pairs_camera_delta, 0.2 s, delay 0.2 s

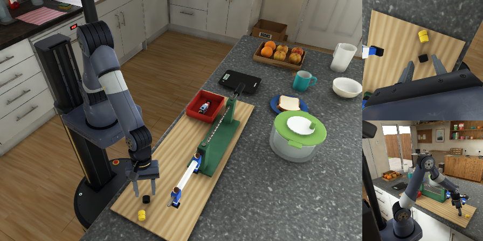R -129 258 937, 3 89 44, -99 9 -9, 48. Base. Camera 899, 1 -73 -69

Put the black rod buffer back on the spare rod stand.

position x=+0 y=+5 z=+3 rotation rx=+0.0 ry=+0.1 rz=+0.1 | base forward=+0 left=+0 turn_left=+0.0
